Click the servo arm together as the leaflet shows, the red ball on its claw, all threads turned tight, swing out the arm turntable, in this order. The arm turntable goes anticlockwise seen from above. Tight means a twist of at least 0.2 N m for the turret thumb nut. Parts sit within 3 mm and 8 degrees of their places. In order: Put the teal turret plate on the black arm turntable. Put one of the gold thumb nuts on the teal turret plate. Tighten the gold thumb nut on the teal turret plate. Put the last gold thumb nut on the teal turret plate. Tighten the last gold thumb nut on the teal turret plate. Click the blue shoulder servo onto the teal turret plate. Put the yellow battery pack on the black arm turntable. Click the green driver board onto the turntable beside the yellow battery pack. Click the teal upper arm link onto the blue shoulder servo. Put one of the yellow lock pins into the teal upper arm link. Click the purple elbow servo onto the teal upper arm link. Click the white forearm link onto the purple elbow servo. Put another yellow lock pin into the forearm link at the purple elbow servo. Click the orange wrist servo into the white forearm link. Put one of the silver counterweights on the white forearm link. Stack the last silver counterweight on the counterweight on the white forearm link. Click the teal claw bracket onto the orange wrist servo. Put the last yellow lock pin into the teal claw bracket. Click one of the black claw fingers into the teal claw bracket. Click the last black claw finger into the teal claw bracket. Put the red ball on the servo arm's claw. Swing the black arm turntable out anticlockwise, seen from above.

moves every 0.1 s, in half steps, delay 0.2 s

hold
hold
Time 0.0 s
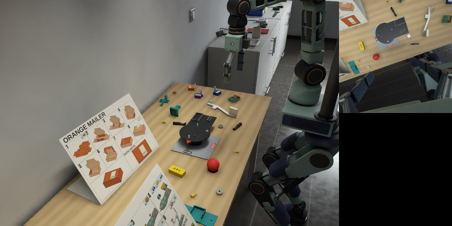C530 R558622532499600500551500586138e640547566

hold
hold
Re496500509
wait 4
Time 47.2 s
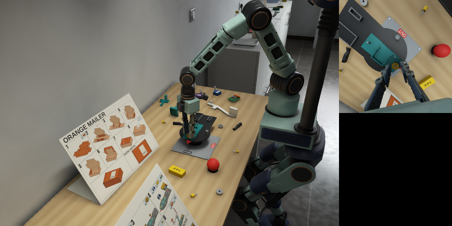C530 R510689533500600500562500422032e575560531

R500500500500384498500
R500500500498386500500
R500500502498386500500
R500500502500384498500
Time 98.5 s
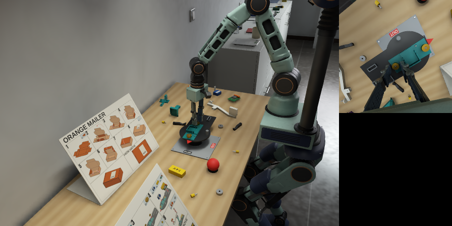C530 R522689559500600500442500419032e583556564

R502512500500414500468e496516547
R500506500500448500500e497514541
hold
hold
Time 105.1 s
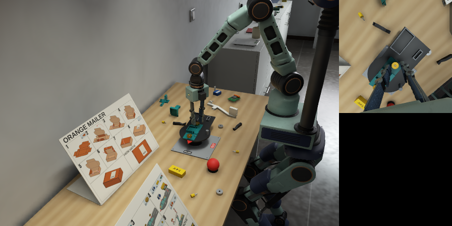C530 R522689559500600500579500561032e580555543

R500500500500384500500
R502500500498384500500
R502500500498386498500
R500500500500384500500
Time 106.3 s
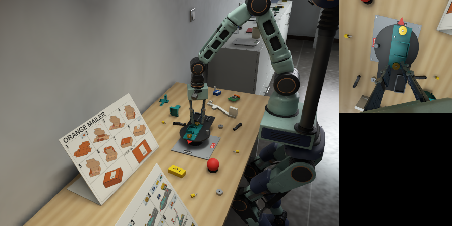C530 R522689559500600500401500486032e583555559

R500506500500386500500
R500512500500388500500
R500516500498396500500
R500514500498414500468e496516545
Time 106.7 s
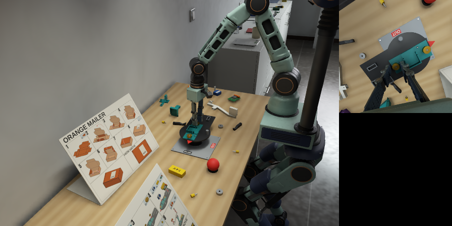C530 R522689559500600500448500415032e582556564

R500508500500450500500e499512536
R500502500500484500500
hold
hold
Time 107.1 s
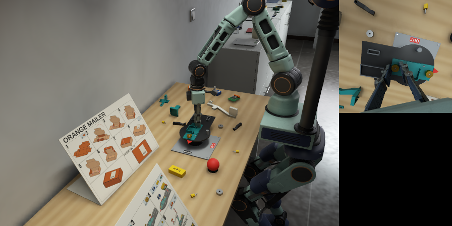C530 R522692559500600500507500400024e581559572

hold
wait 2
R500500498500538500500e501500504
R500500498500576500500
R500500498500598500500
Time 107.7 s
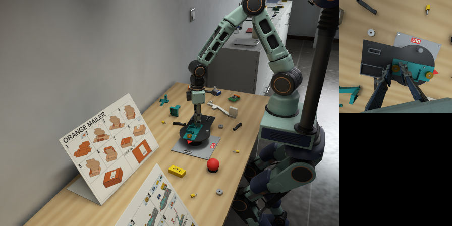C530 R522692559500600500509500400023e581559573

R500500498500610500500
R500500500502614500500
R500500500502614500500
R502500500502614500500
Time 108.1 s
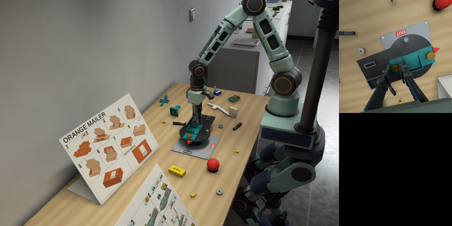C530 R522692559500600500444500417023e581558569

R502500502502614498500
R500500502502614498500
R500500502502616498500
R503500504502616498500
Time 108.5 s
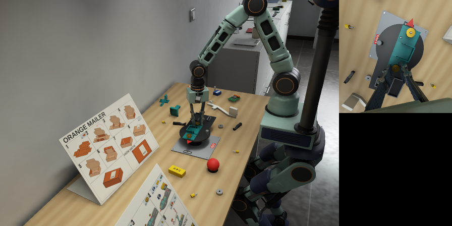C530 R522692558499600499401499489023e581556562

R503500504502614498500
R503500504502616498500
R502500502502616498500
R502500502502614498500
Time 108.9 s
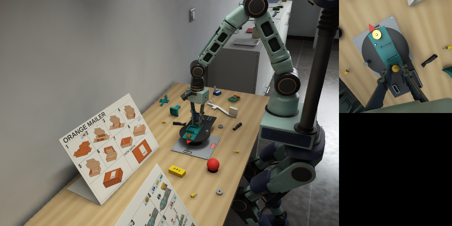C530 R522692558499600500421500561023e580556557

R504500501502614500500
R504500499500614500500
R504500499500616498500
R504500497500616498500
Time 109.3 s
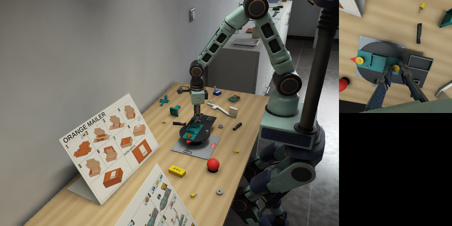C530 R522692559500600500506500600023e579556551

R504500497502614498500
R501500496502614498500
R501500496500614500500
R501500496500616500500
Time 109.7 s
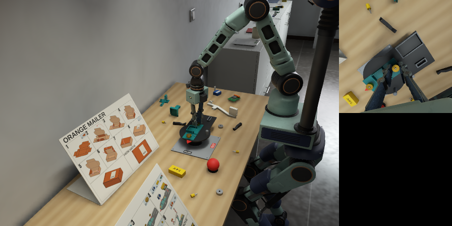C530 R522692559500600500581500559023e578556546

R499498496500614500500
R499498496500616500500
R498498498502614500500
R498498500502604500500
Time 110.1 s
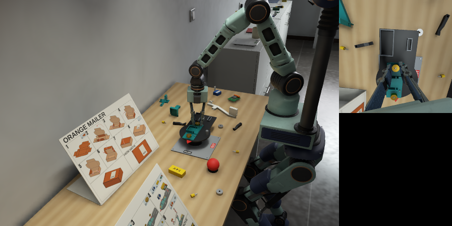C530 R523692559500600500597500477024e578557540

R498500500500594500500e495508466
R500500500500594502500
R500500500502594502500e496512458
R500498500502580500500
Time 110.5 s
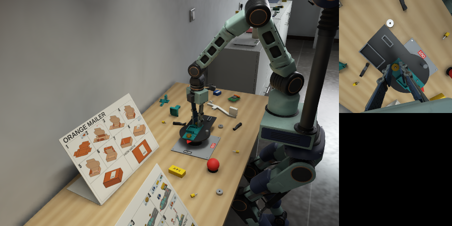C530 R522692559501600500553499415024e576558534

R498498500500560500500
R500498500500534500500
R502498500500514500500
hold
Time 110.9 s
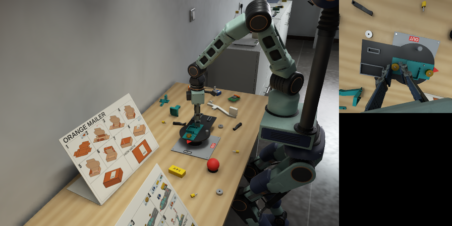C530 R522692559500600500497500400024e576560527

R502498500500502500500
hold
hold
R502498500500502498510
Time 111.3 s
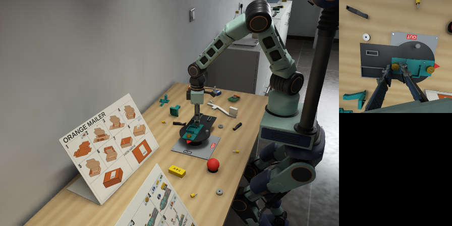C530 R522692559500600500491500400023e576561526

R502498500500500498509
R502498500500500500500
hold
hold
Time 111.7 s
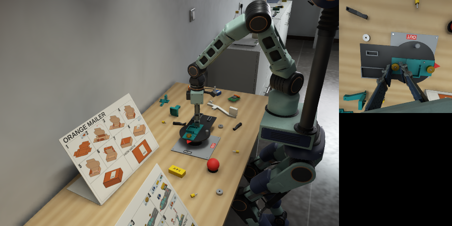C530 R522692559500600500490500400029e575561526

hold
R500500500500470500500
R500500500500440500500
R500500500500422500500
